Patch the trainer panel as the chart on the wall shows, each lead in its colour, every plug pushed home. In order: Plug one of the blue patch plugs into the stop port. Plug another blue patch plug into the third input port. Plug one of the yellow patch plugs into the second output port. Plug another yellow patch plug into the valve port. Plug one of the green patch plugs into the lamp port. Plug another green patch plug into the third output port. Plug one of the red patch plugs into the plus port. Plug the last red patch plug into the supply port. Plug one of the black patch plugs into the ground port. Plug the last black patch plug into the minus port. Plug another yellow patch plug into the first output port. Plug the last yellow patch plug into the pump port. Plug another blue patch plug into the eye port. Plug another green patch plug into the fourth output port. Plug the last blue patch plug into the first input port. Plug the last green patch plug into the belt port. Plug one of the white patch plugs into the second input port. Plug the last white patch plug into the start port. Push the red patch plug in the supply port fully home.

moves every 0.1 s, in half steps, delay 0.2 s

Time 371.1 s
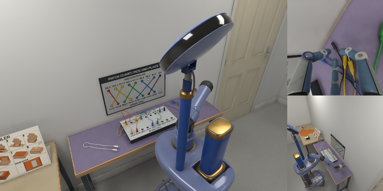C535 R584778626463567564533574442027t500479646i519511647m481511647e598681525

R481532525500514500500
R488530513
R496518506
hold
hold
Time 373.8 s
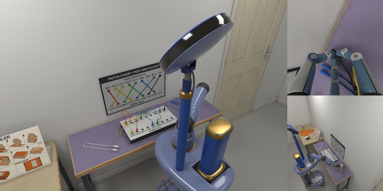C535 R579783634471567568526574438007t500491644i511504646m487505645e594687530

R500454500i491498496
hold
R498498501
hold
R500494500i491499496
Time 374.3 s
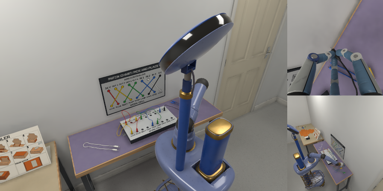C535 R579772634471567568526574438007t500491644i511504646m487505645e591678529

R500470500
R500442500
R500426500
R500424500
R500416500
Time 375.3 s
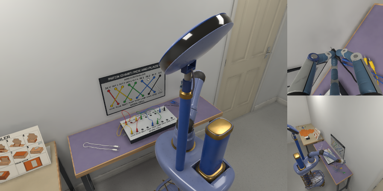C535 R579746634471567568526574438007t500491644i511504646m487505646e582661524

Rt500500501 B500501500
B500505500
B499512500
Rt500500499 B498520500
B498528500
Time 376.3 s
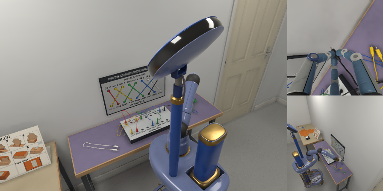C535 R568746625471567568526574438007t500491644i511504646m487505646e569661513

B495558499
B495558499
B495557500
B495554500
B495551500
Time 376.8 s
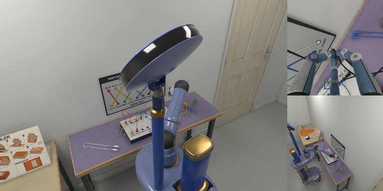C535 R546746606471567568526574438007t500491644i511504646m487505646e546661495

Ri490500495 B496546500
B497539499
B497532499
Rt500500501 B498524500
B499516500
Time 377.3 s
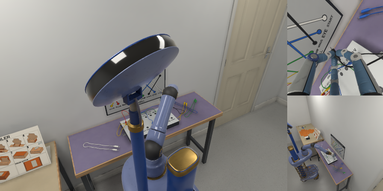C535 R524746588471567568526574438007t500491644i511504646m487505646e527661478

B499508500
hold
hold
hold
hold
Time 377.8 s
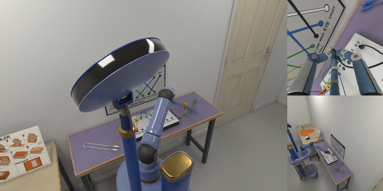C535 R519746583471567568526574438007t500491645i511505646m487505646e521661474

hold
hold
R500476496503492492500
R500454491506482481500i491499496
R502456486510472470500
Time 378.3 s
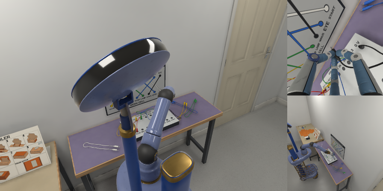C535 R519746583471567568527574438007t500491645i511505646m487505646e521661474

R502474481512462462500m509498496
R503484479513458460500
R502486477514456457500
R503492474514456457500
R501494475513456460500
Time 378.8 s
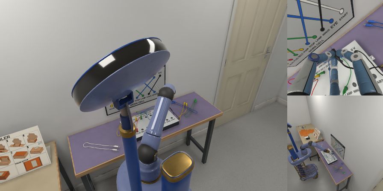C535 R519738580471569567560567457007t500491645i511505646m487505646e521654469

R503498474514458462500
R504500471513456460500
R503500470513456460500
R503500470513456460500
R503502470513456460500
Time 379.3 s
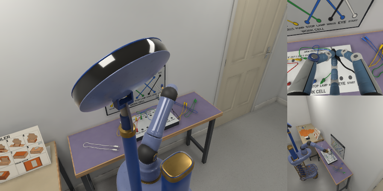C535 R520736572472571565593538499007t500491645i511505646m487505646e525651463

R503504470513454460500
R503504470513454460500
R503506470513454460500
R502508468514454462500
R502508468514452462500
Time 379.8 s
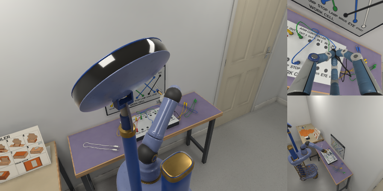C535 R521737564472572563593503537007t500491645i511505646m487505646e529648457

R503510470512454462500
R504512471512454462500
R502514472512454462500
R503514474513456464500
R503518474513454464500
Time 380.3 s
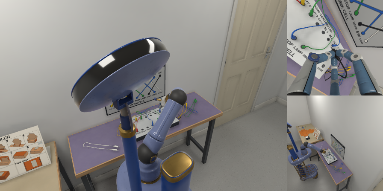C535 R522740556472574561560464571007t500491645i511505646m487505646e535648451

R503522474512452462500
R504526476512454462500
R502530477513454464500
R501538479513454464500
R500548482512454465500
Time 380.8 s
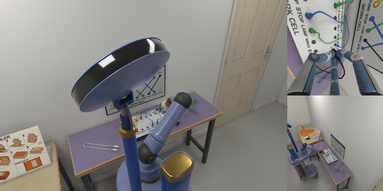C535 R522746549473576559511442580007t500491645i511505646m487505646e541650447

R500560487510460470500
R500568491508470476500
R500562496504484487500
R499544498502494495500
R501522497m509499496
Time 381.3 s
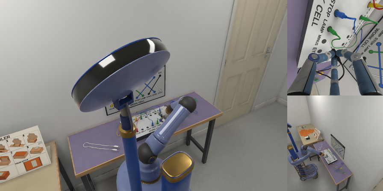C535 R523761545473577557468437571007t500491645i511505646m487505646e548658448

hold
R500500500
R498500501
hold
hold
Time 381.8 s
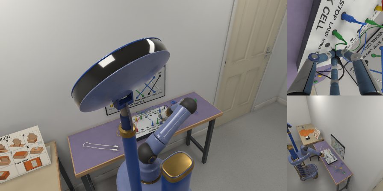C535 R523765545473577557467437570007t500491645i511505646m487505646e549662450

hold
R502508499502500490500
R503516496502500481500i492500497
R501514497502500486500
R500508500
R502508499m510498496
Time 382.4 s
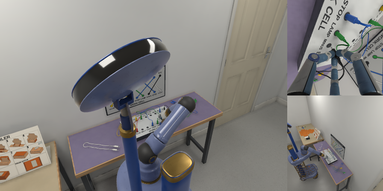C535 R523767545478579558463438569007t500491645i511505646m487505646e546660452

R500508500
R498506501i491499496
R500506500
Rt500502499i493497497m508498497
hold
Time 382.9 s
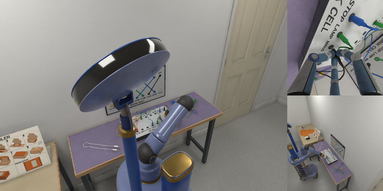C535 R523769545480579558461439569007t500491645i511505646m487505646e546660453

hold
Rt500501499i492498496
hold
hold
R498504501t500503499i489496495m511496495
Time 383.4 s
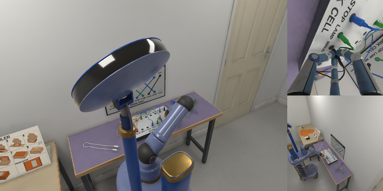C535 R523770545480579558461439569007t500492645i511504646m487505646e546661454

R498506501t500503498i488496494m512496494
R500508500
R500508500
R500508500
R500504500
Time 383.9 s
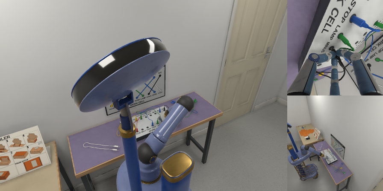C535 R523770545480579558461439569005t500493644i511504646m488505646e546661454

Rt500501500i488496494
Rm512496494
Ri490497496m509497496
Ri497499499m503499499
Rt500499500i501500500m499500500
Rt500498500i501501500m499501500
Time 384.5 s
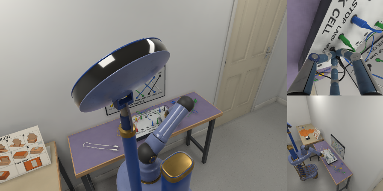C535 R523771545480579558461439569005t500493644i511504646m488505646e546662454

Rt500497500i502501500m499501500
Rt500497500i502502500m498502500
Rt500494501i505503500m496503500
Rt500492502i504504500m496504500
Rt500492502
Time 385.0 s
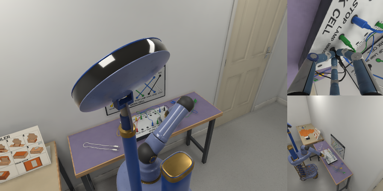C535 R523771545480579558461439569010t500491644i513505646m485506646e546662454

Rm500502501
R500500500497504499500t500497501i501502500
R498496501483526502500t500498501
R494492505467550505500m501500500
R492484511455568509500
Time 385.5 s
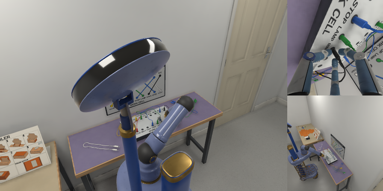C535 R523771545480579558462440570022t500482646i517509646m482510647e545661455

R494478514452576511500i500500501e326466572
R495474516451578509500e348496563
R496478513452574506500e384522558
R495484512456566506500e422538550
R496488509462556505500
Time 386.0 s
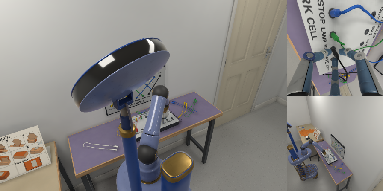C535 R523769546498595530515470594024t500480647i517510647m483510647e510652471

R498492505472540503500
R497496504483526502500
R498498501492512502500
hold
hold
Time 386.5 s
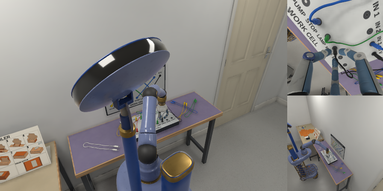C535 R522766547500600501555499583023t500480647i517510647m483510647e499661481

R500500500500500500500
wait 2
R505502502
R508506503
R508506503
R503502501
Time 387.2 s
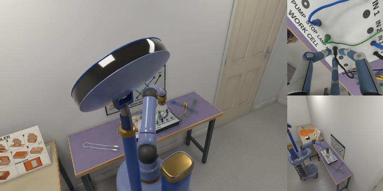C535 R522766547500600500557500582023t500480647i517510647m483510647e499662481

hold
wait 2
R500498500t500505500i495497500m505497500
R500496500
Rt500505500i495497500m505497500
Rt500505500i494497499m505497499
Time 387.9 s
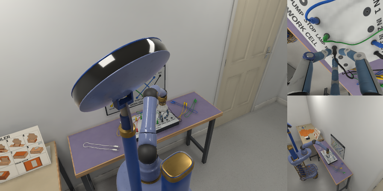C535 R523767547500600500557500582022t500481647i517509647m484509647e499663482

R500500500t500505500i495497500m505497500
R500502500t500505500i495497500m505497500
Rt500505500i495497500m504497500
R500502500t500501500i498499499m502499499
R500504500t500506497i492495495m508495495
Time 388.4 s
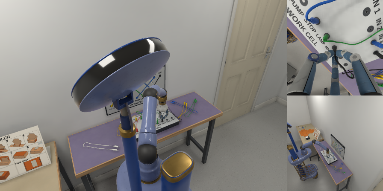C535 R523767548500600500557500582005t500489647i509505647m491505647e499662482

R501508497t500511493i485491489m515492490
R501512497t500514491i482489487m518490487
R499516498t500515492i481489488m519489488
R500520500
R499524498t500514493m518490488
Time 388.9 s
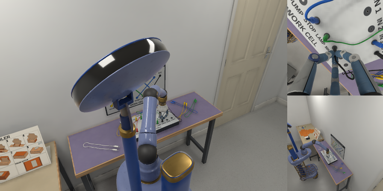C535 R523767547500600501557500582002t500491646i507504646m492504646e499663482

hold
hold
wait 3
R502512499t500512493i484491489m515491490
R502508499t500503497i495497495m505497495
R500504500t500492499i507504499m493504499
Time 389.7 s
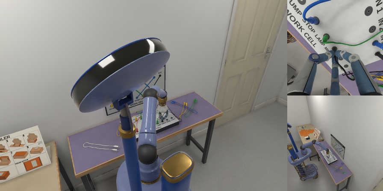C535 R523769547500600501557499582001t500491646i507504646m493504646e499663482

R500502500t500489501i511507501m489507501
R500496500t500488501i512507501m488507501
R501490497t500493501i508505501m493505501
R501480497t500498500i503502500m498502500
R500470500
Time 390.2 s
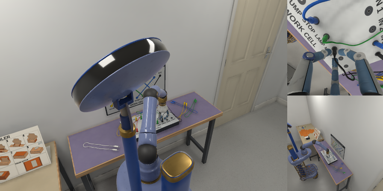C535 R523768547500600500557500582025t500479647i517510646m482510646e499663482

R498454501
R500442500
R500436500
R500436500
R500442500
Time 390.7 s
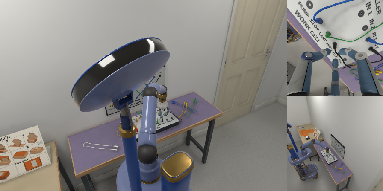C535 R523757547500600501557500582028t500478647i519511646m482511646e499659479

R500452500
R500472500
hold
hold
hold
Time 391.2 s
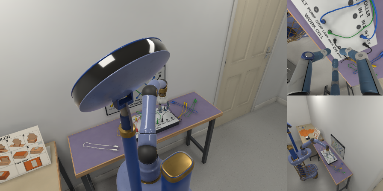C535 R523746547500600500557500582028t500478647i519511646m482511646e498654475

hold
B500497500
B499492500
B499488500
B498484500
B498480500
B498476500
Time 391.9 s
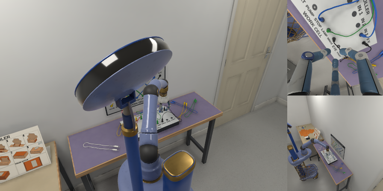C535 R526746549500600500557500582028t500478647i519511646m482511646e501654477

B498472499
B497468499
B497465500
B496462500
B496459500
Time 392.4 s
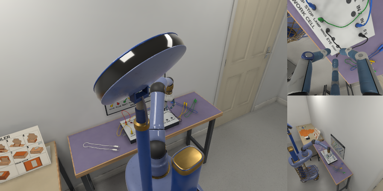C535 R536746554500600500557500582028t500478647i519511646m482511646e512654483

B496456499
B496453499
B496451499
B495449500
B495448500
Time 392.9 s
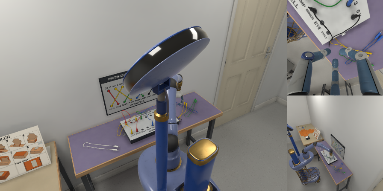C535 R557746566500600500557500582028t500478647i519511646m482511646e532654494

B495446500
B495445499
B495444499
B495443499
B495443500
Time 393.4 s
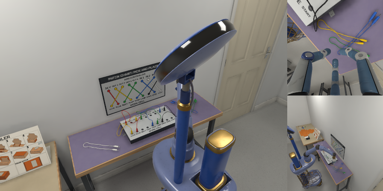C535 R581746579500600500557500582028t500478647i519511646m482511646e556654508

B495444500
B495445499
B495445499
B495446499
B495448500
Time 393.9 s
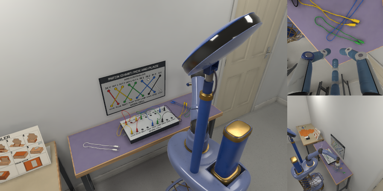C535 R608746594500600500557500582028t500478647i519511646m482511646e582654522

B495450500
B496452499
B496454499
B496457500
B496460500
